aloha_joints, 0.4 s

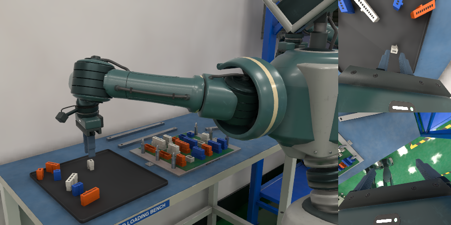R joints 120 74 -92 111 -72 112 -132, 363 -357 272, -1 0 -100, -13 -99 0, 110. L joints 108 61 -122 83 -79 74 107, 493 420 68, 1 0 -100, 100 -2 1, 27. Torso joints 336. Base. Camera -439 720 483, 81 -52 -29, -54 -84 1
[1.883, 1.072, -2.132, 1.457, -1.384, 1.298, 1.870, 0.24, 2.097, 1.290, -1.608, 1.938, -1.249, 1.956, -2.309, 1.00, 0.336, 0.000, 0.000, 0.000]

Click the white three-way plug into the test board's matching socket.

[1.824, 1.061, -2.137, 1.448, -1.397, 1.239, 1.865, 0.24, 2.098, 1.290, -1.608, 1.938, -1.249, 1.956, -2.309, 1.00, 0.336, 0.000, 0.000, 0.000]
